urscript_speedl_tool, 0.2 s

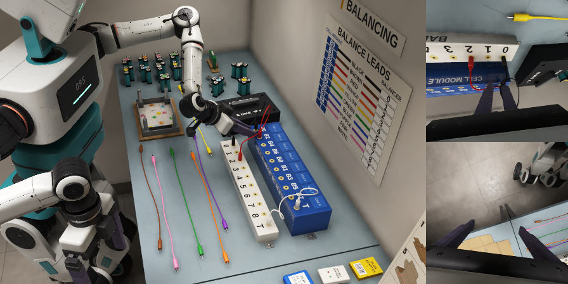R -222 789 550, 9 100 -2, 25 0 97, 128. L 121 883 1150, 69 63 35, -44 0 90, 21. Base. Camera 982, 0 63 78, 100 0 0

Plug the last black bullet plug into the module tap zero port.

speedl(in_tool([0.000, 0.000, 0.000, 0.00, 0.00, 0.00]), a=5) # right
rq_move(0) # right
speedl(in_tool([-0.038, 0.003, -0.024, 0.00, 0.00, 0.00]), a=5) # left
rq_move(212) # left
set_base([0.000, 0.000, 0.00])
